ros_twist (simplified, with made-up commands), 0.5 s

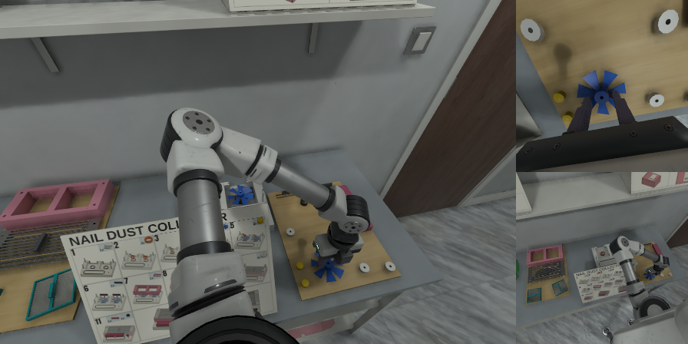R 492 -276 40, -1 0 -100, 0 -100 0, 38. Base. Camera 250 -17 672, 70 -15 -70, -21 -98 0

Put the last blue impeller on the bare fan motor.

twist: {linear: {x: 0.000, y: 0.002, z: -0.013}, angular: {x: 0.00, y: 0.00, z: 0.00}}
gripper: {position: 0.015}
cmd_vel: {linear: {x: 0.000, y: 0.000}, angular: {z: 0.000}}
